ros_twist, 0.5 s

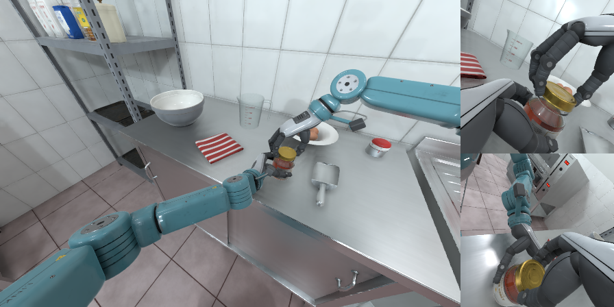R 490 -280 1000, 1 0 -100, 25 97 0, 51, tips 15 11 125, 22 77 125, 4 76 125. L 489 -283 938, -3 -94 -35, -100 3 0, 60, tips 15 -10 125, 22 -84 125, 4 -85 125. Camera 171 -20 1319, 73 -18 -66, -23 -97 0

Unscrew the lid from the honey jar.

right_twist: {linear: {x: 0.000, y: 0.000, z: 0.001}, angular: {x: 0.01, y: 0.01, z: 1.82}}
right_gripper: {position: 0.035}
right_thumb: {thumb_x: 0.000, thumb_y: 0.000, thumb_z: 0.000}
right_index: {index_x: 0.000, index_y: 0.000, index_z: 0.000}
right_middle: {middle_x: 0.000, middle_y: 0.000, middle_z: 0.000}
left_twist: {linear: {x: 0.000, y: 0.000, z: 0.000}, angular: {x: 0.00, y: 0.00, z: 0.00}}
left_gripper: {position: 0.045}
left_thumb: {thumb_x: 0.000, thumb_y: 0.000, thumb_z: 0.000}
left_index: {index_x: 0.000, index_y: 0.000, index_z: 0.000}
left_middle: {middle_x: 0.000, middle_y: 0.000, middle_z: 0.000}
